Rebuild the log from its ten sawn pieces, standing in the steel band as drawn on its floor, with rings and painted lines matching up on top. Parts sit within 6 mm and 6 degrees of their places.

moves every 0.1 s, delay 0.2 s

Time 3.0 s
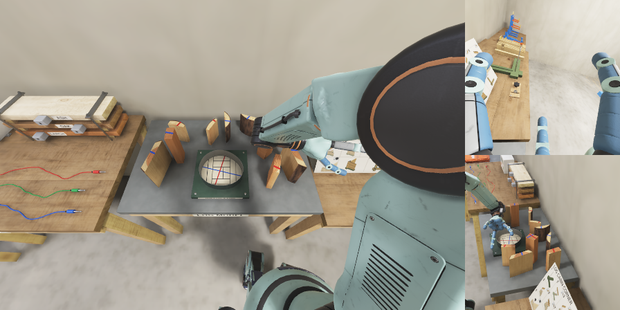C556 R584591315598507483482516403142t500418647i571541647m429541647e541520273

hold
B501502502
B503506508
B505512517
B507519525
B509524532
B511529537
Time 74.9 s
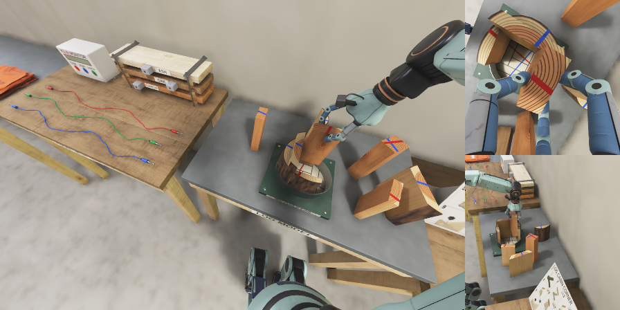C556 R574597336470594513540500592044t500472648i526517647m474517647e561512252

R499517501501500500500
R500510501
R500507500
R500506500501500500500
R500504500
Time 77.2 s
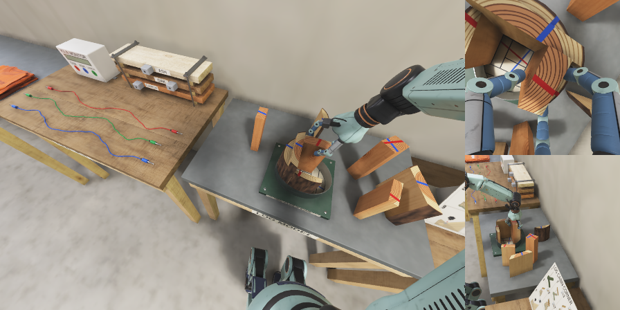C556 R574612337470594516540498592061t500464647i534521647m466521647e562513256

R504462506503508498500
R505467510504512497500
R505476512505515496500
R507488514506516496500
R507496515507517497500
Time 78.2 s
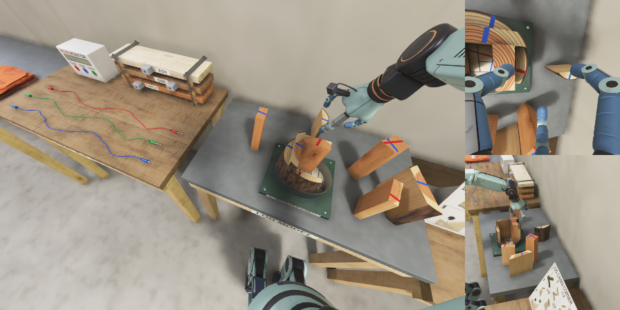C556 R580593348491592539575480563088t500448647i545526647m455526647e558509246

R508500517506517501500
R509500518506518502500
R509501519505518503500
R509501520504518504500
R510500521503518506500
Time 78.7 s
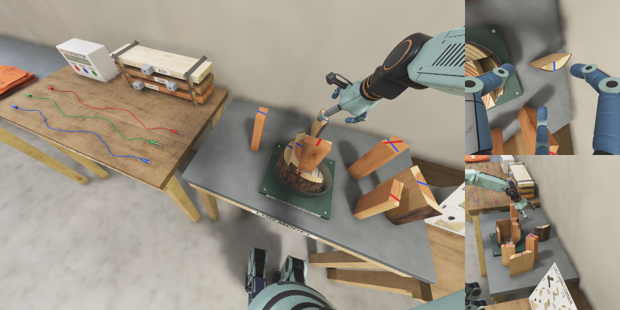C556 R585593358505587550591476533088t500448647i545526647m455526647e558510248

R511500521501517507500
R511500520500517507500
R511500521499517507500
R511501521498517508500
R511508521498516508500
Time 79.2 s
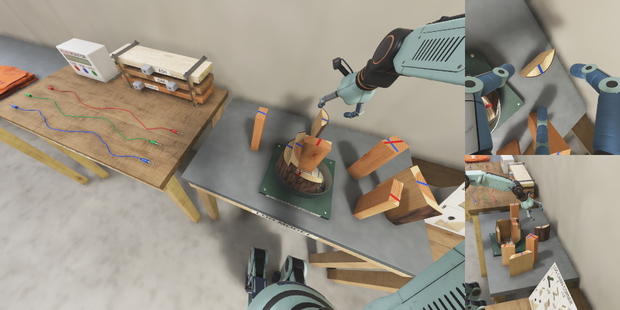C556 R590594369512586549599486501088t500448647i545526647m455526647e560514258

R510517520498515508500
R507530515498512506500
R505538509498507504500
R503535505499504502500
R501525503500502501500
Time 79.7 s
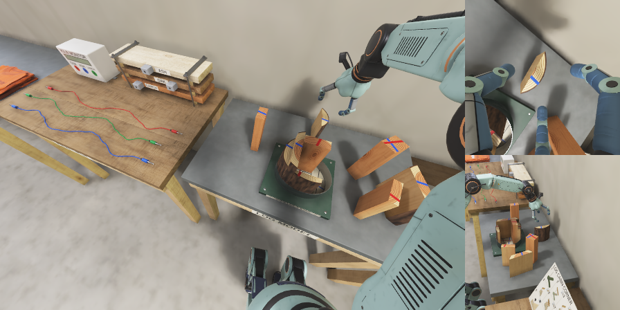C556 R595601379513590542596499473088t500448647i545526647m455526647e564523272

R500513501
R500504501
R500500500
hold
R500500500
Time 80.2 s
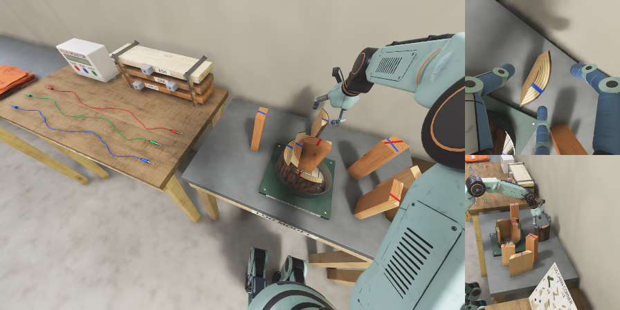C556 R596612381512591540595501469088t500448647i545526647m455526647e566527277

R500504500500501500500
R500509500
R500516500
R500522501
R500527501
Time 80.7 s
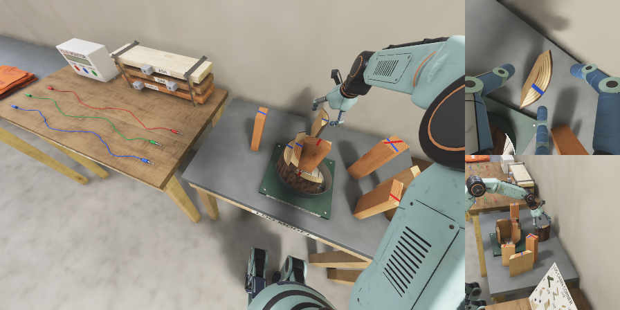C556 R596614381513591540595501468088t500448647i545526647m455526647e566527277

R500527500
R500524499
R500518500
R500509500
R500503500
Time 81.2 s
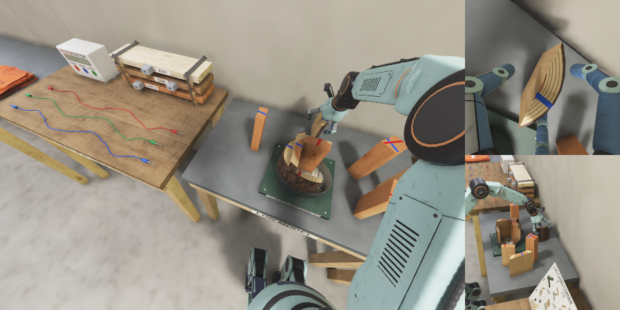C556 R596628381513591540595501468088t500448647i545526647m455526647e567531281

hold
hold
Rt500518500i488492499m511494500
Rt500509504
Rt500509504
Rt500510503
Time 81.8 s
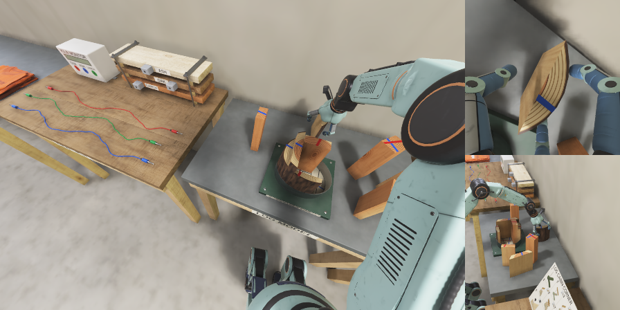C556 R596630381513591540595501468076t500456647i540523647m459523647e567532282

Rt500515500i498499500
Rt500517499
Rt500517498
Rt500517497
Rt500513497
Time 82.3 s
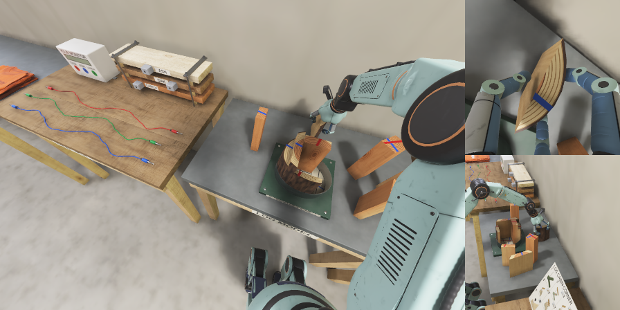C556 R596630381513591540595501468055t500472650i533519646m465520647e567532282

Rt500512496
Rt500516493m501498499
Rt500519491i499496500m501496499
R501499499t500520490i497492500m502493499
R503492495t500519489i496488499m503489498
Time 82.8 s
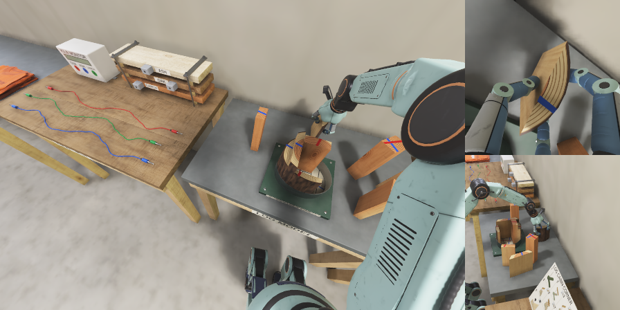C556 R596630381513591540595501468047t500488648i534523647m465523647e567532282

R505483489i494483498m504484498
R507472482500501500500
R509463476
R512459470
R513460466500501500500
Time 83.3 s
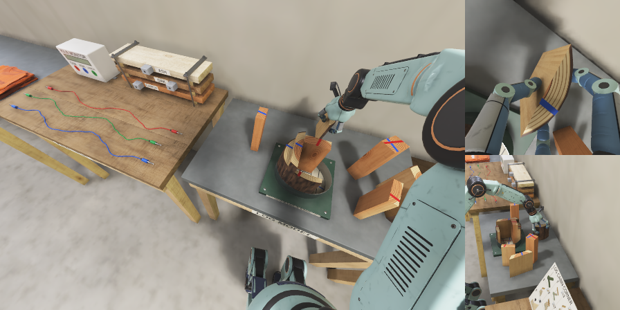C556 R599621375513591540595501468047t500490647i534523648m464523647e567527277

R511464461499502500500
R509469456499502500500
R504477453500502500500
R497485450499502500500
R487493449499502500500
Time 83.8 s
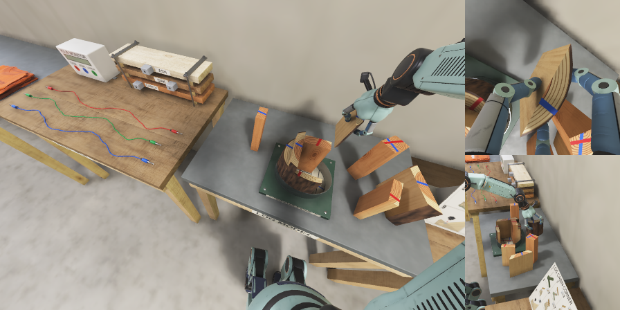C556 R605602354514590540594501465047t500490647i534523648m464522647e563514257

R478498450499502500500
R470501454499502500500
R466503458499502500500
R468513466
R473523474500501500500
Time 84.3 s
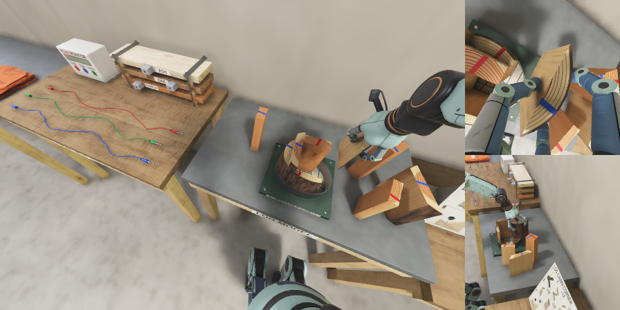C556 R594600328516590540592501462047t500490647i534523648m464522647e553506234

R480525483
R487521490499501501500
R494512495
hold
hold
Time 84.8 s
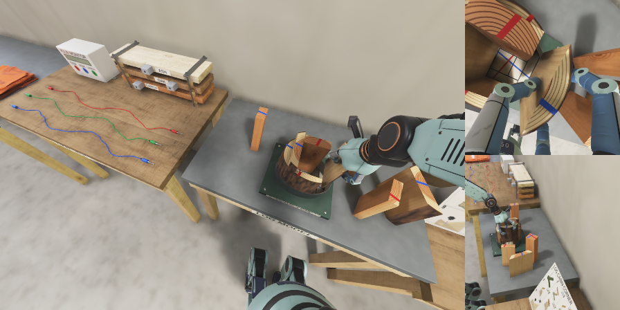C556 R583610317516591539592501460047t500490647i534523648m464522647e550505224

hold
R499502501499499498500
R498504502497498497500
R498505502497498497500
R498506501498499498500
R499508500
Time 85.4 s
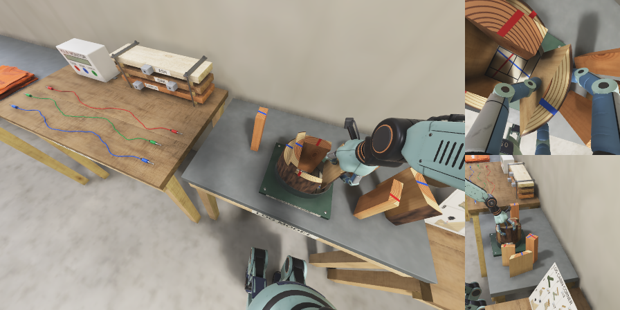C556 R583611317518591538592499461047t500490647i534523648m464522647e551505226

R500511500
R501515499499500499500
R502518499499500498500
R503517499499500497500
R503515499
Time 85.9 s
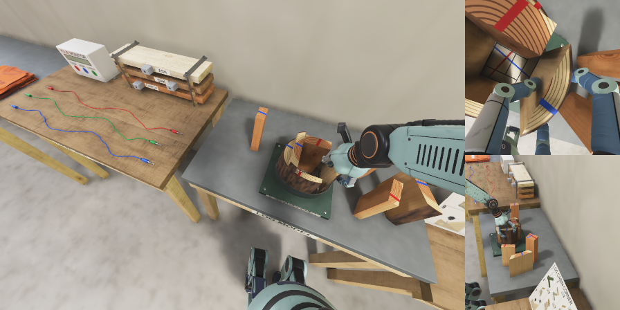C556 R583617317520592535592495462047t500490647i534523648m464522647e552505230

R501511499500500499500
R500508499
R500505500
R501504500
R500503499
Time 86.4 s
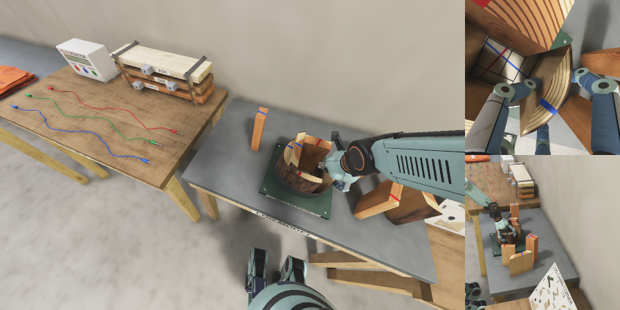C556 R584625317522591534592492462047t500490647i534523648m464522647e554506236

R500501499
Rt500501500i496493498m503495500
Ri496491497m505493499
Rt500490499i507501499m493502500
Ri515507500m484508500
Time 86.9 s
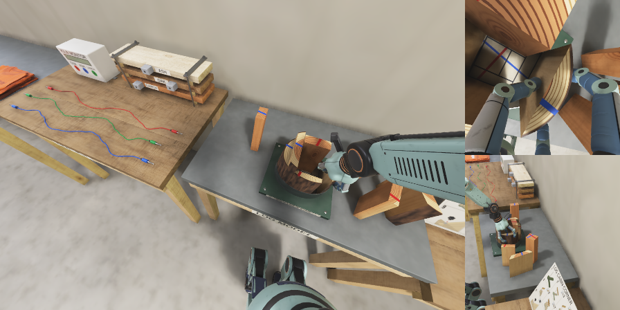C556 R584626317522591534592492462047t500489647i535523648m464522647e554506236

Rt500492497i514510500m485509500
Ri512509500m487509499
Rt500500501i502503500m497502499
Rt500502501i499499500m501499500
Rt500503501i497497500
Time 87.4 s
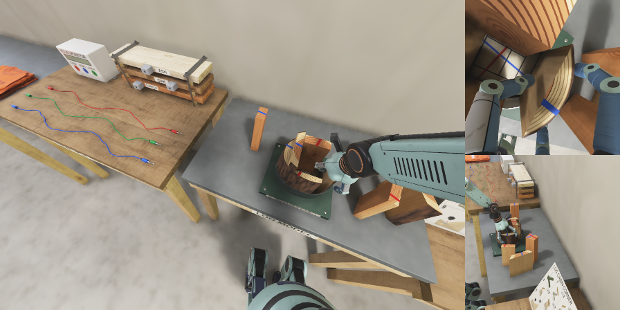C556 R584626317522591534592492462075t500478645i548529647m450529647e554507237

hold
hold
hold
hold
R500491500500499499500t500470500i496497500m506497500
R500479500t500467501i501500500m500499500
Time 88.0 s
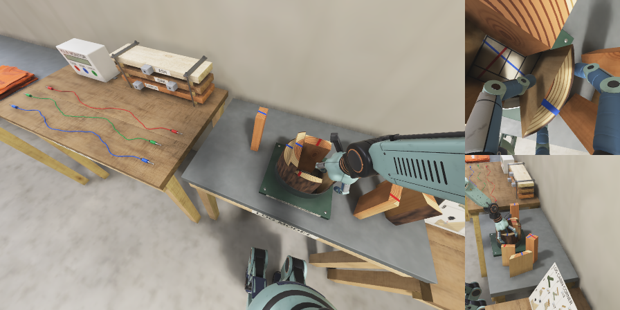C556 R584626317522591534592492462071t500481647i547528647m451528647e554507237

R501466499499498499500t500472500
R502458498499496498500t500485499
R503457498499493497500m499501500
R505462497499490495500
R507477496499486493500
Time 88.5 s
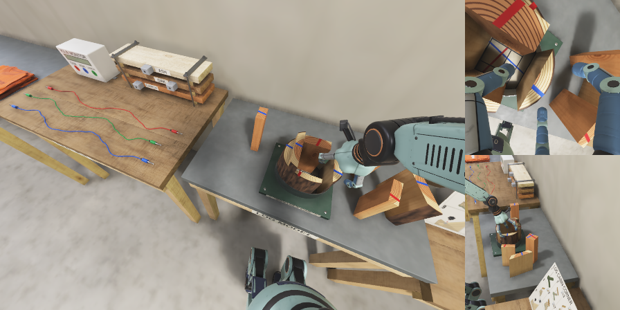C556 R584610316523591535594489467093t500447647i547527647m452527647e552505226

R508493496498484492500
R508500496498483491500
R508500495498483491500
R508500495498483491500
R508501495497483491500
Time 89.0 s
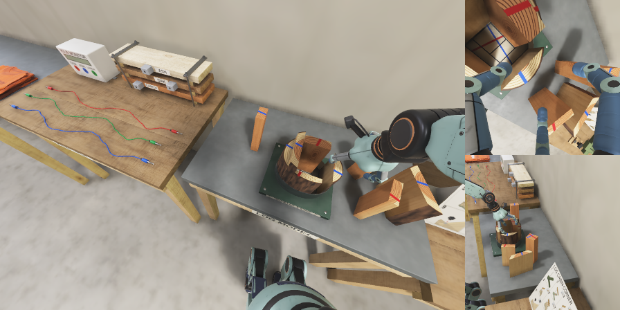C556 R588602314525589539597475495095t500444647i548527647m452528647e548505218

R508501495497483491500
R507500495497483491500
R508499495496483491500
R508500495496484491500
R508500496496483491500
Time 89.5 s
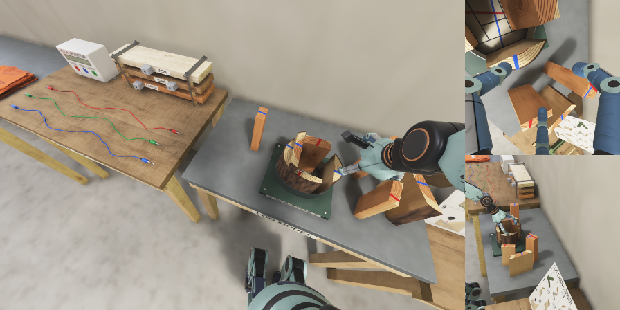C556 R592602312527586543588460526095t500444647i548527647m452528647e546505216

R508500495495483492500
R508500495494483492500
R508500495494483492500
R508500495494483492500
R508500496494484492500
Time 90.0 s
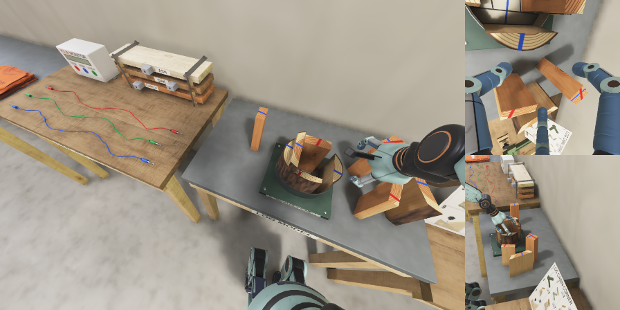C556 R597602309526586544567451555095t500444647i548527647m452528647e544505216

R508500496494484493500
R509500496493483493500
R508500495492483493500
R508500495492483494500
R508500496492484495500
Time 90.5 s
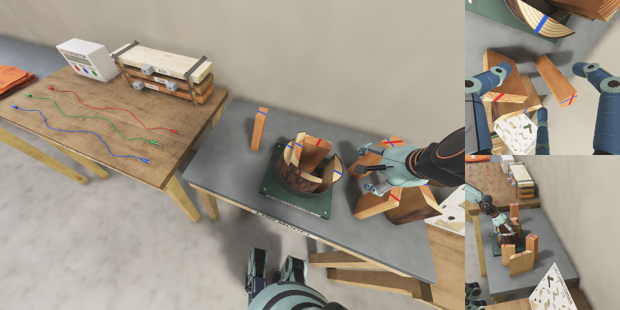C556 R601602307525588541539452578095t500444647i548527647m452528647e543505218

R509500496492483495500
R508500496492483496500
R508500496492483496500
R508500496491483496500
R508500496491483497500
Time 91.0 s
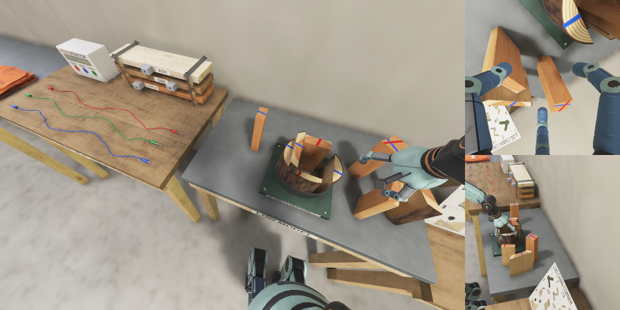C556 R605602304520591535508462592095t500444647i548527647m452528647e544505222

R508500496491484498500
R508500496491484498500
R508500496491483499500
R507500496491483500500
R508500496491483500500
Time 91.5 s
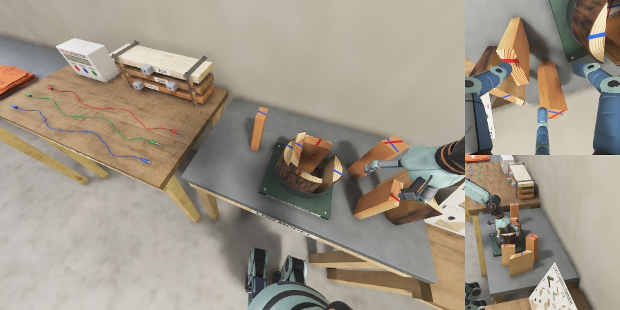C556 R610602302515596526476478595095t500444647i548527647m452528647e547505227

R508500496491483500500
R508500497491483501500
R507500497492483502500
R508500497492483502500
R508500496492483502500
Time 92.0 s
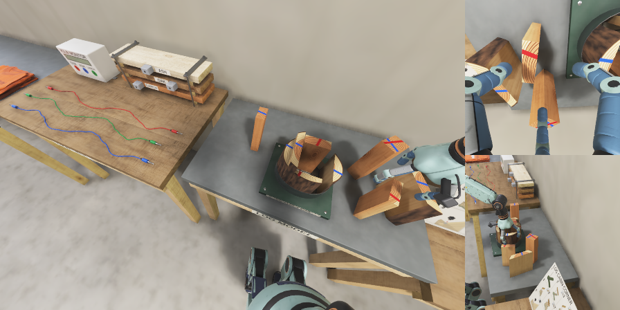C556 R613602300507599513446493584095t500444647i548527647m452528647e552506233

R507500496493483503500
R506502497494485503500
R504510498496490502500
R502517499498495501500
R501513499499498500500
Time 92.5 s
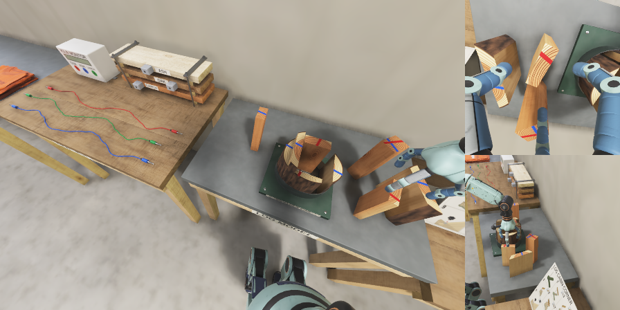C556 R617603298500600502424499565095t500444647i548527647m452528647e558508240

hold
R500500500
hold
R500501500t500506500i496498500m505497500
R500504500t500512500i491495500m510494500
R500508500t500512500i490495500m510494500
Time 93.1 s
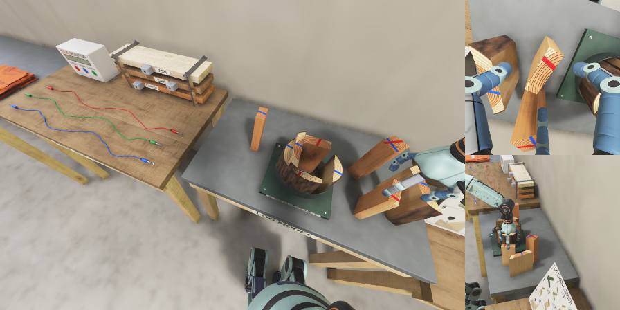C556 R617607297500600500422500562095t500444647i548527647m452528647e561508242

R500512500t500511500i490494500m510494500
R500515500t500503499i496497499m505497499
R499514500t500512497i485491496m515491496
R500510500t500504499i495497499m505497499
R500505500t500512498i486492497m513492497
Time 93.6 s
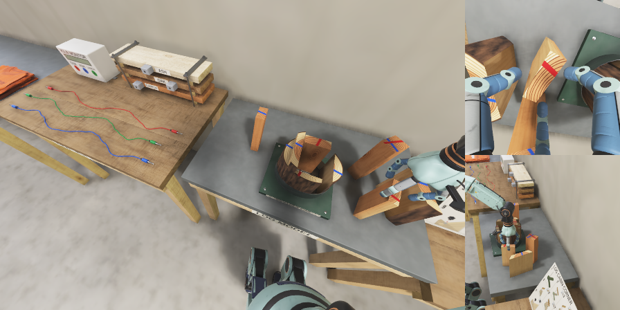C556 R617613297500600500422500562067t500459646i536521647m464520646e562509243

Rt500496502i505503502m495503502
hold
hold
Rt500503500i497498500m503499500
Rt500512501i490495500m509495500
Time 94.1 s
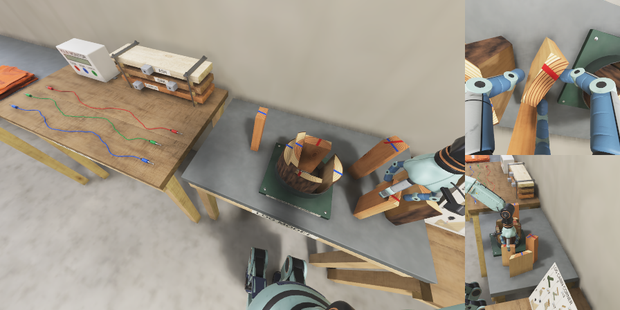C556 R617615297500600500422500562058t500462647i532518647m468518646e563509244

hold
Rt500512501i493496500m506496500
Rt500512499m503498500
hold
Rt500514497m502498500
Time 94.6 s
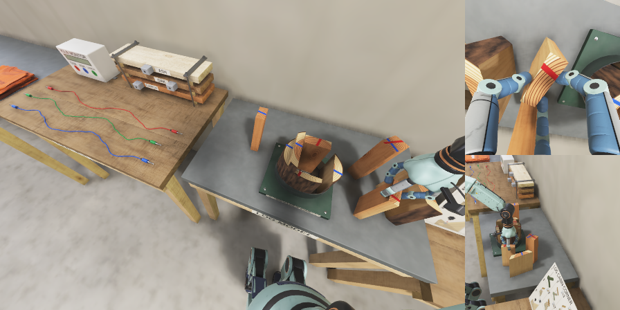C556 R617615297500600500422500562038t500475648i524514647m476514647e563509244

Rt500517495i498496499m503496500
Rt500519493i498494498m503494499
Rt500521491i497490497m504490498
Rt500520489i496486496m504485496
Rt500520488i495484495m505483495
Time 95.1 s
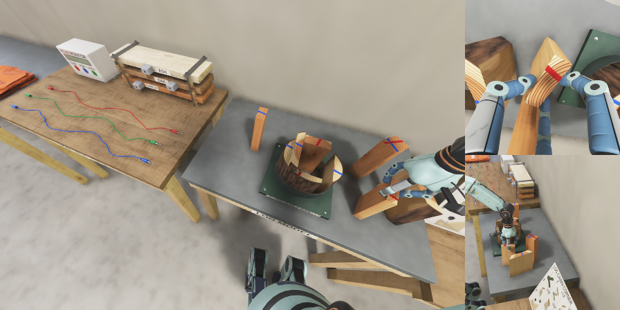C556 R617614297500600500422500562036t500482648i524518647m477518648e563509244

R499499500
R498492501500501500500
R495482502500503500500
R492470503500506500500
R489460504500508500500
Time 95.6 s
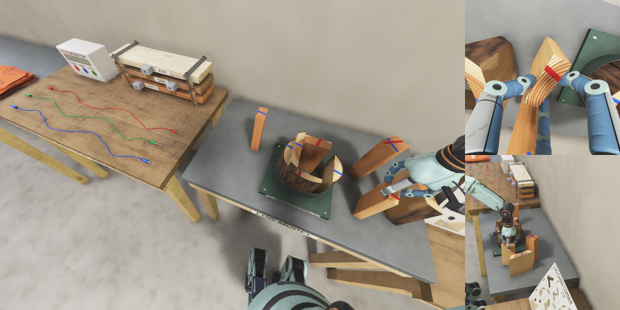C556 R617612297500600500423500563035t500481647i523516646m477516647e562509244

R487454505500510500500
R485452506500512500500
R482452507500514501500
R480453507500515501500
R478458508500516500500
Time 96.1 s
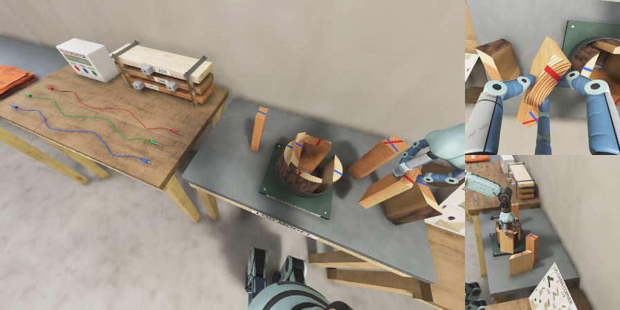C556 R610589300500600501436500577035t500481647i523516646m477516647e555507236

R476464509499517500500
R475473509500518501500
R476481510500518501500
R475489509500518501500
R475495509500518500500
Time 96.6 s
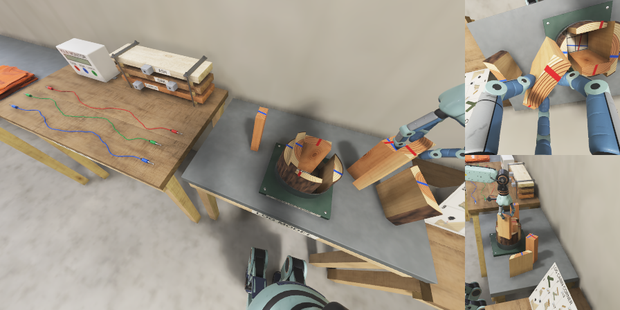C556 R597570305500600500463500593035t500481647i523516646m477516647e551505231

R475498509500519500500
R475499509500519501500
R475500509501518501500
R475500508501518500500
R475500508500519500500
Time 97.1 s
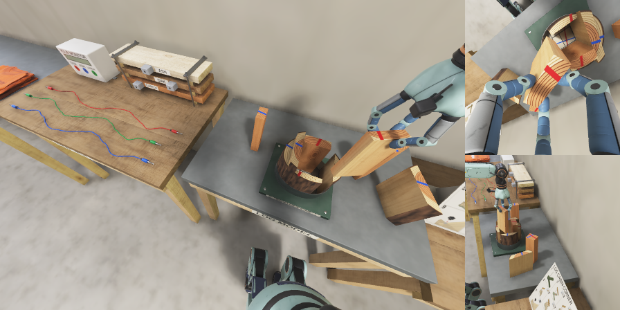C556 R583568309500600500497500600035t500481647i523516646m477516647e551505229

R475500508500518501500
R476500509500517501500
R479499507500515501500
R483499505500512501500
R488499504501509500500
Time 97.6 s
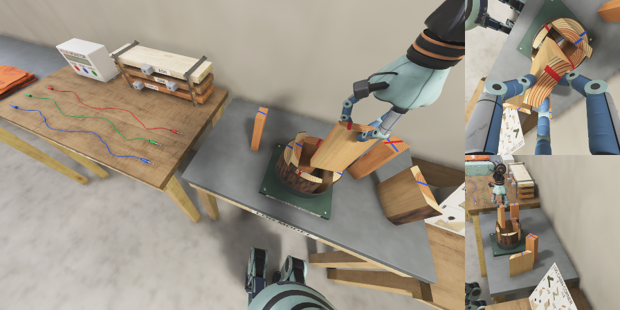C556 R570568314500600499530501596035t500481647i523516646m477516647e552505229

R494499502
R498499500500501501500
hold
hold
R500503498501500499500
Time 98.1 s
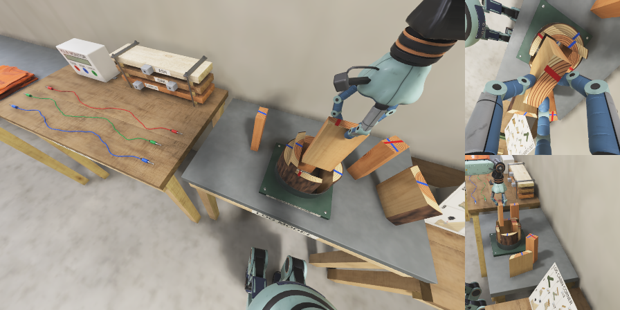C556 R565568315500600500540500592035t500481647i523516646m477516647e553505229

R499507497
R499510497501500499500
R499513499
R498522501
R497530501
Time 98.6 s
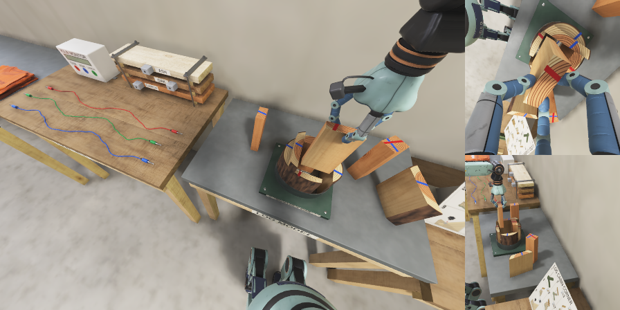C556 R565572314501600501540499592035t500481647i523516646m477516647e553505228

R498535501
R499536500500500501500
R499537499499500501500
R499536499499500501500
R499536500499500501500
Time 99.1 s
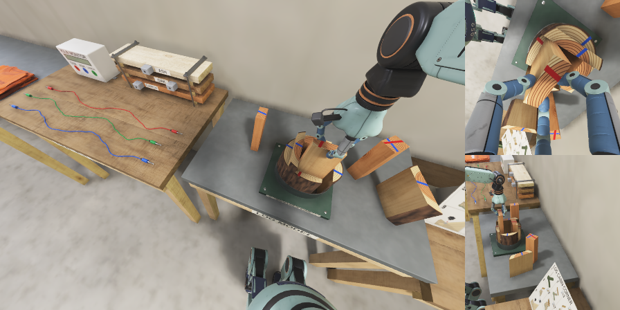C556 R564589314500600500540499592035t500481647i523516646m477516647e553505230

R499534500499500501500
R499527499
R500517499500500501500
R500510499
R500508500
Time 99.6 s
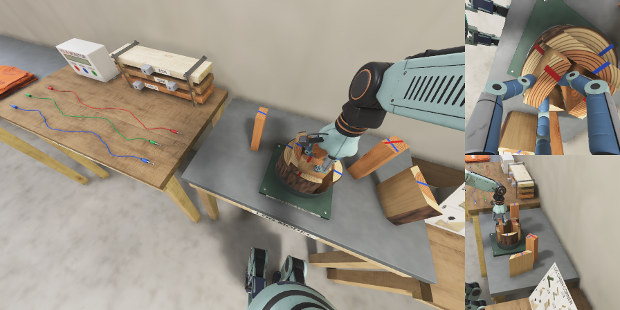C556 R564607314499600499540502592034t500481647i523516646m477516647e554507237

R500506500
R500504500
R500502500
hold
hold
Rt500489499i509505500m491505500
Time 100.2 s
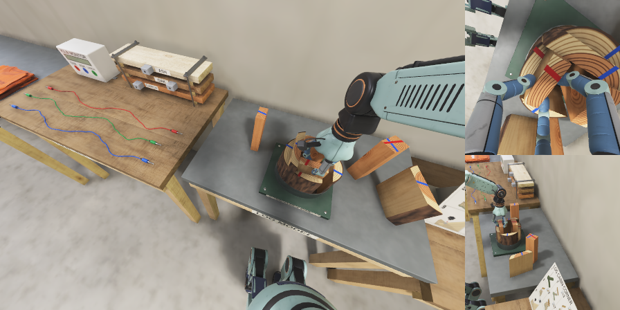C556 R564610314499600499540502592034t500481647i523516646m477516646e554507239

Rt500492497i508505499
R500501500t500492497i508505499m492505499
Rt500492499i506504500m493504500
Rt500498501i502500501m498500500
R500500500t500501502i500498501m500498500
Rt500504502m502497501
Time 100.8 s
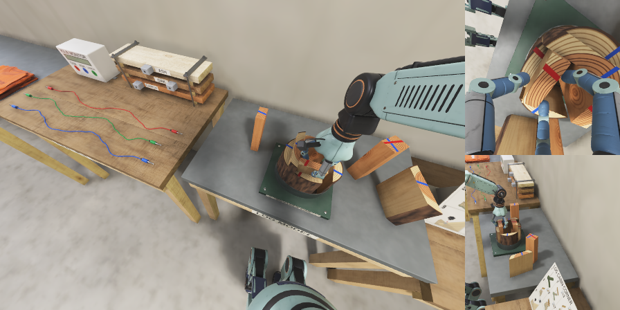C556 R564611314499600499540502592055t500470644i532521645m468521646e554507239

hold
hold
Rm500499500
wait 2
R501491500t500484500i506503501m493504500
R503481499501498499500t500481500i508504501m491505500
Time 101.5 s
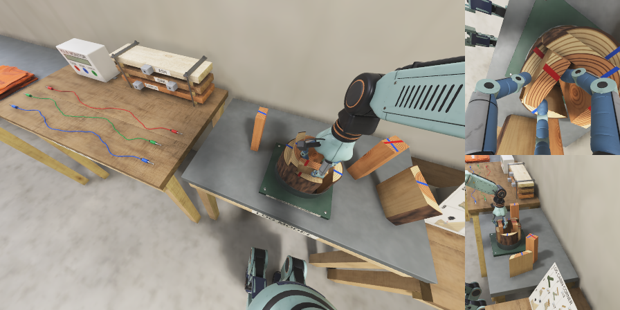C556 R564611314499600499540502592050t500473647i531519646m469518647e554507239

R507472498503495498500i508504500
R511470497504493497500
R516479496506489495500
R520492495508486494500
R523500495508485493500
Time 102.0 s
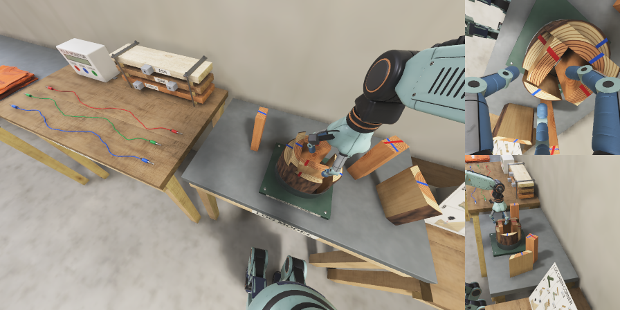C556 R568599314502600504532496595075t500455647i539523647m461522647e553506232

R523501495507485492500
R523500495507485492500
R523500495507485492500
R523500495506485491500
R524500495505484491500
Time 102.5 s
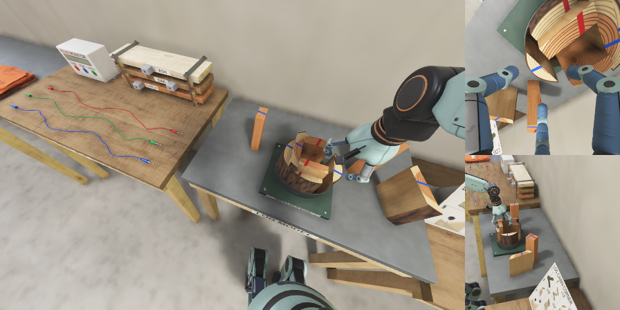C556 R580598311511597520503479598076t500454647i540523646m460523647e550505222

R525500495503484491500
R526500494502484491500
R526500495501484491500
R527501494500483491500
R527501495498483492500
